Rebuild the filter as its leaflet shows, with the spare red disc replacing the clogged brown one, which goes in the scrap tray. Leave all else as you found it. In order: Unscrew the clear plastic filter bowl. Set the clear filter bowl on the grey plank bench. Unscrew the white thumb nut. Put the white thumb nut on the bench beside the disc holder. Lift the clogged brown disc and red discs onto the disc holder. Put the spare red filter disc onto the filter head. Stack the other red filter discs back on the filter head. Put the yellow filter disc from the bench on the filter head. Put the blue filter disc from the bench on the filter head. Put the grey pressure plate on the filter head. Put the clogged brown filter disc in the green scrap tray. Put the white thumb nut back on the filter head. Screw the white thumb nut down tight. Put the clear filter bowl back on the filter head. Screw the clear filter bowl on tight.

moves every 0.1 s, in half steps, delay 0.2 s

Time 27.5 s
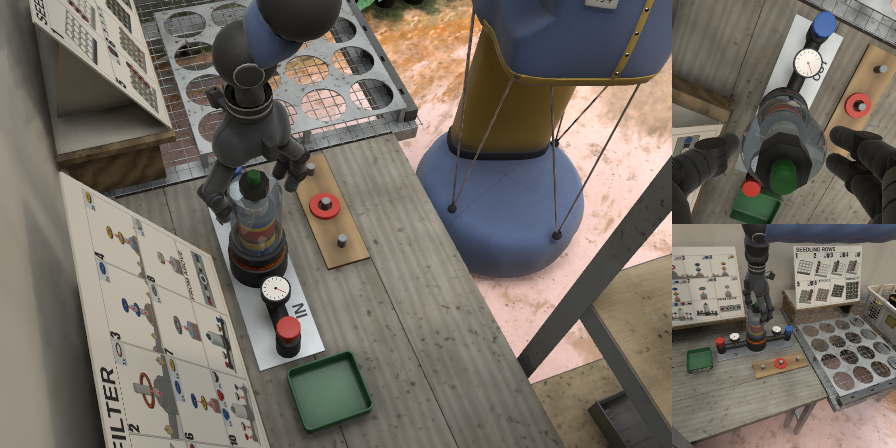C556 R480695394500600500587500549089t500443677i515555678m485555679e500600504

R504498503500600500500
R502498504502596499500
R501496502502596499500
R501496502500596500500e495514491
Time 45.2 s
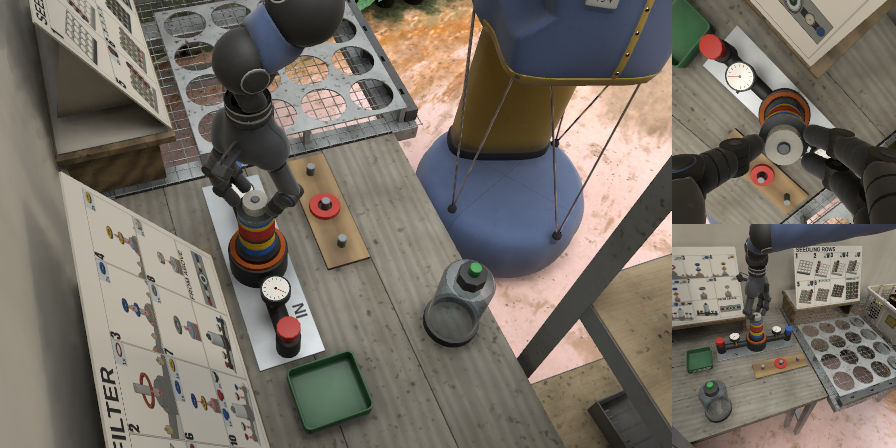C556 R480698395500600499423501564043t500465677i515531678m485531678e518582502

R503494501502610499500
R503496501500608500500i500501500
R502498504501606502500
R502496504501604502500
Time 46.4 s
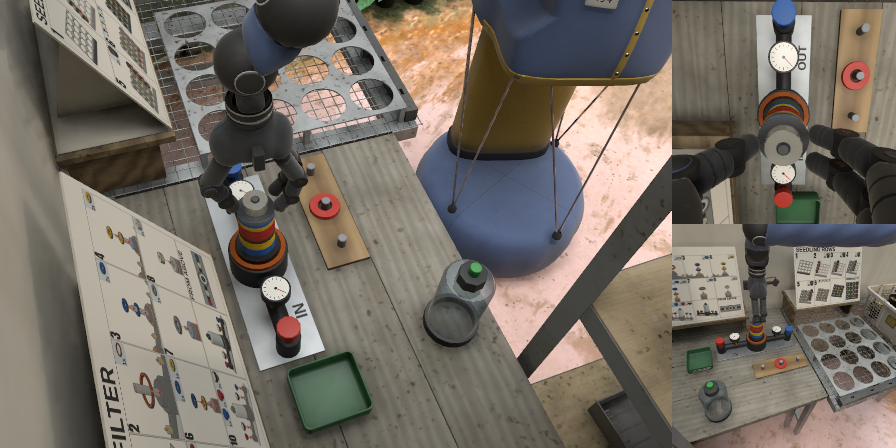C556 R480697394500600499599500511047t500464677i515534678m485534678e498603505

R504498503500594500500
R502496504500590500500e492516493
R504496503500588500500
R503496501501588502500e508494489
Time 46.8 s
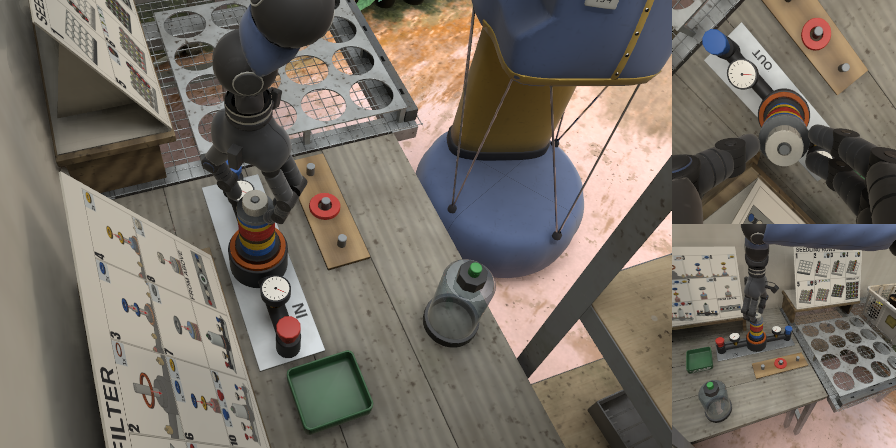C556 R480698395500600500583500444047t500464677i515534678m485534678e495607504

R501496502500588500500
R504494503500592500500
R502498504500594500500e491518491
R501498502500596500500e499510489
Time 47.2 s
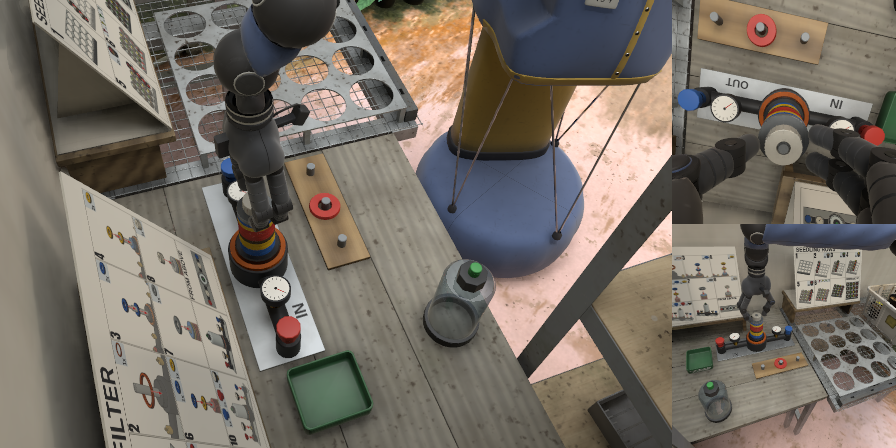C556 R480698394500600500531500405047t500464677i515534678m485534678e494607504

R504496503500596500500e500506491
R504496503500596500500e501506493
R502494504500596500500e500504491
R502496504500578500500
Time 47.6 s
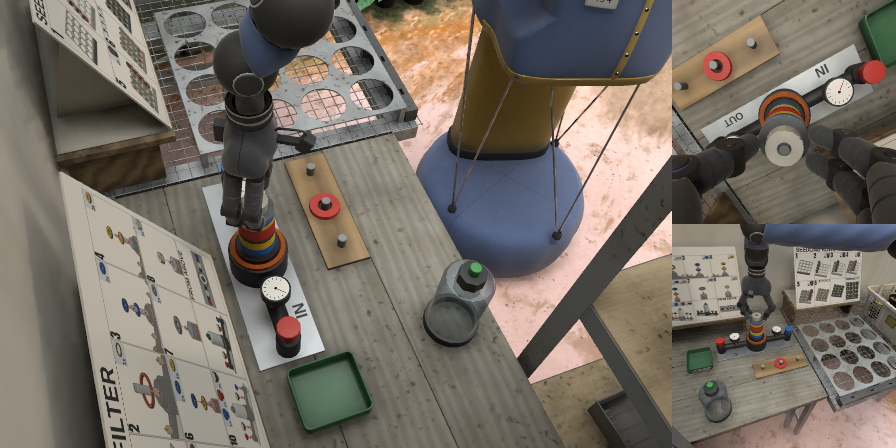C556 R480698394500600500462500407047t500464677i515534678m485534678e494608504

R501496502500542500500
hold
hold
R504496503
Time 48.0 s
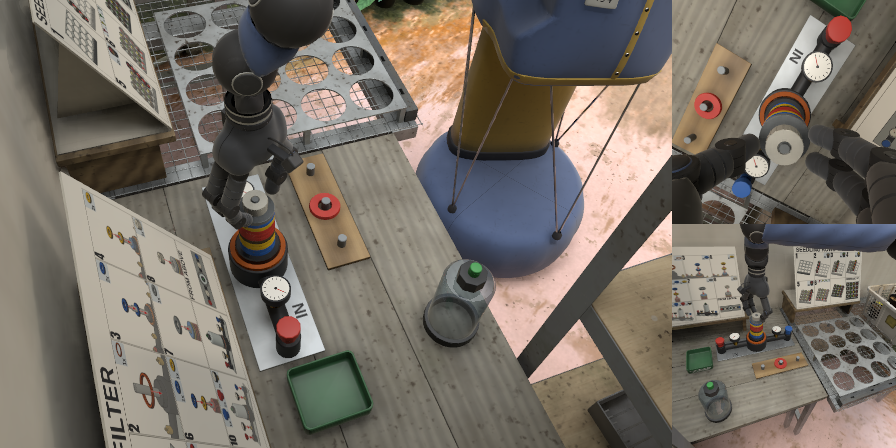C556 R480698394500600500432501427047t500464677i515534678m485534678e494608503

Rt500508500i500492500m500492500e504498494
R504496503500496500500t500512500i500488500m500487500e510490493
R504496503500494500500t500512500i500489500e510490493
R502496504498494501500t500503499i500498499m500497499
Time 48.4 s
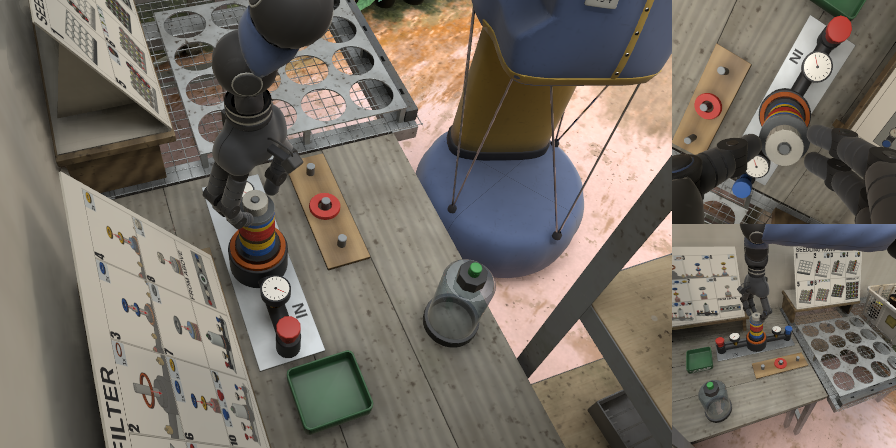C556 R480698394500600500433501426034t500471677i515528678m485527678e495607503

R501496502498476501500t500507497i500497498m500496497
R501496502500440500500t500512495i500493497m500492496
R503496501500410500500t500513495i500492497m500492497
R503494501500400500500t500514495i500491497m500490497
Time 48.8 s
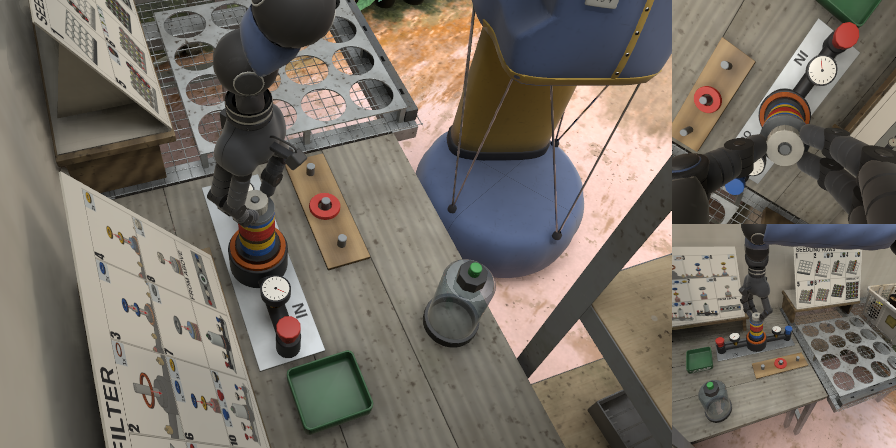C556 R480698395500600500450500413028t500473676i515524677m485524677e496605504

R503494501498398501500i500492498
R503494501498398501500
R503494501500396500500
R503494501500396500500
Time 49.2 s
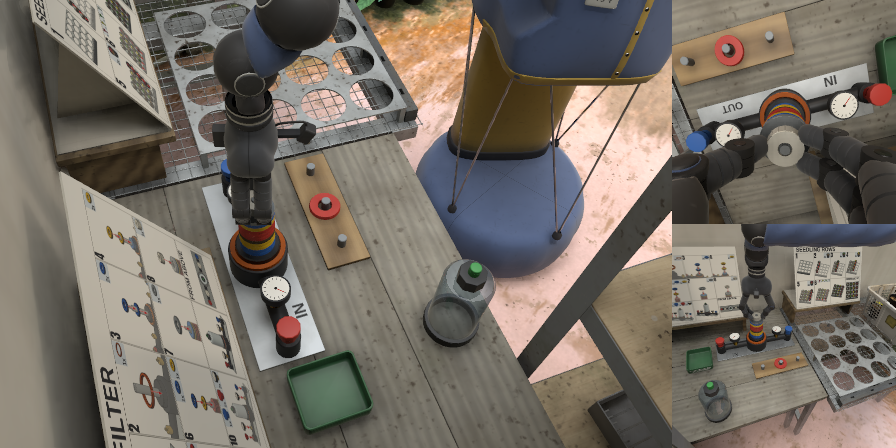C556 R480698395500600500522500402027t500474676i515523677m485523677e500599504

R503494501499392498500
R504494503497392499500
R504494503498394501500e533470490
R505494502498394501500
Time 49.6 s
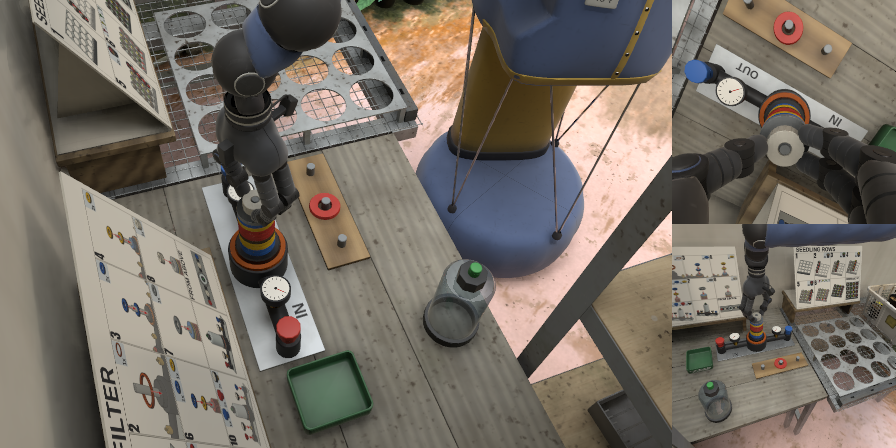C556 R480698395500600500584500446027t500473676i515523677m485523677e506593503

R505494502500392500500
R504494503500392500500
R505494502498392501500
R505494504497394499500
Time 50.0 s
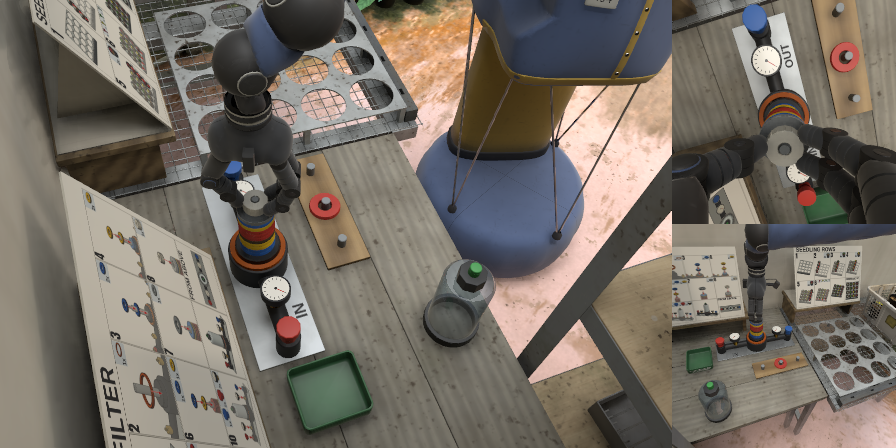C556 R480698394500600501598500522027t500473676i515523677m485523677e515585502

R505494504499394498500
R504496503500394500500
R505494504498392501500
R505494504497396499500e524490485
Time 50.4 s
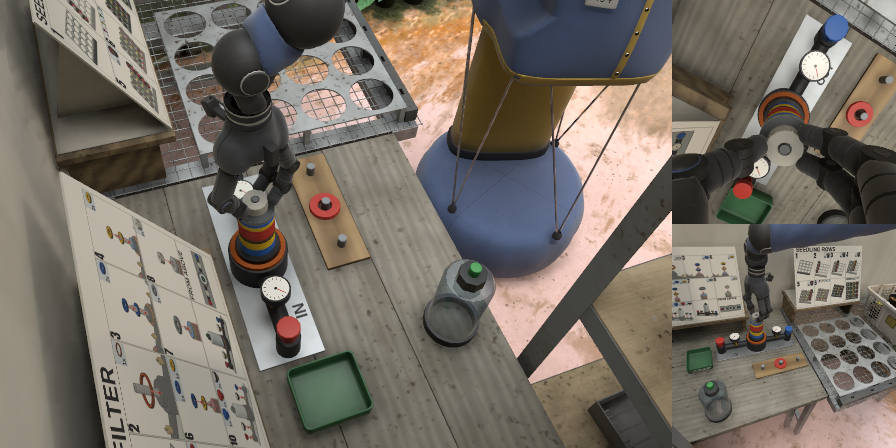C556 R480698394500600500554500584027t500473676i515523677m485523677e523579499

R505496504499400498500e505502488
R505496504500402500500e495508491
R504496503498404501500e494508492
R502494504500404500500e494508492
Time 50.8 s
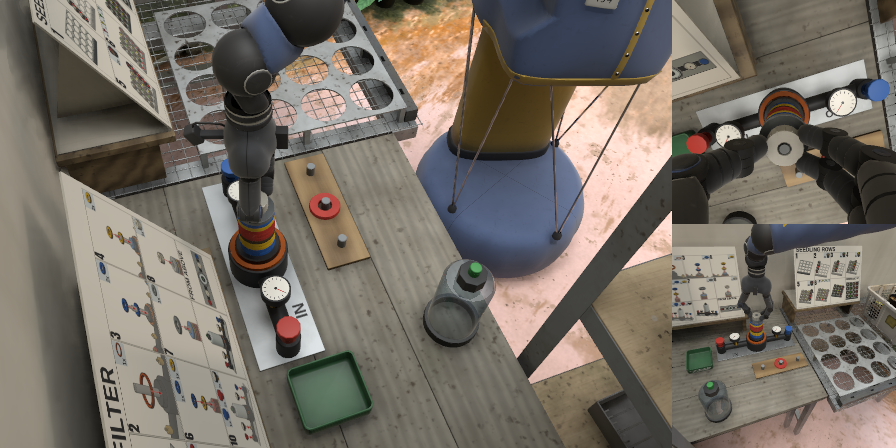C556 R480698394500600500483500598027t500473676i515523677m485523677e527577499

R503494505500402500500e493510490
R502496504500402500500e494510492
R502494504500404500500e495508491
R502494504500404500500e495508489
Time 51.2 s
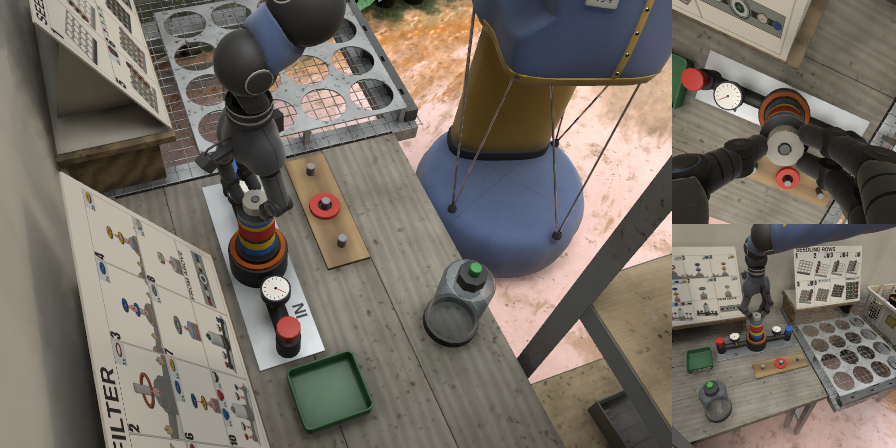C556 R480698394500600500422500563027t500473676i515523677m485523677e527577499

R502496504499404498500e495508489
R502496504499410498500e495510491
R502496504500446500500
hold
